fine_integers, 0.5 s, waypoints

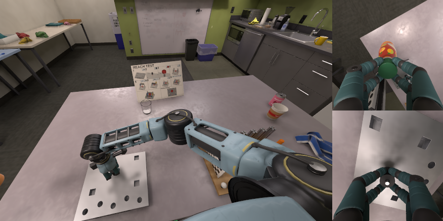R 417 105 827, 0 0 -100, -100 -8 0, 3, tips 19 -10 130, 19 9 130, -19 10 130, -19 -11 130. L 491 471 1146, 0 0 -100, 74 -67 0, 16, tips 19 16 130, 19 -16 130, -19 -13 130, -19 12 130. Base. Camera 129 -32 1425, 64 -31 -71, -43 -90 0
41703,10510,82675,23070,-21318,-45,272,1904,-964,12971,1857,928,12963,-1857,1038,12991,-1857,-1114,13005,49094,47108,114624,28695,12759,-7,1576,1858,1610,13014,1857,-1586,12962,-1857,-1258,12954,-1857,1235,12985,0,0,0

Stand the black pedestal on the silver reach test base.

41703,10510,81475,23079,-21314,-35,0,1810,-323,12722,1857,-4,12544,-1857,-81,12485,-1857,25,12496,49100,47059,114834,28692,12758,46,44,1739,-883,11723,2357,2111,10463,-1457,1529,11266,-1357,-1662,11190,14,16,-2
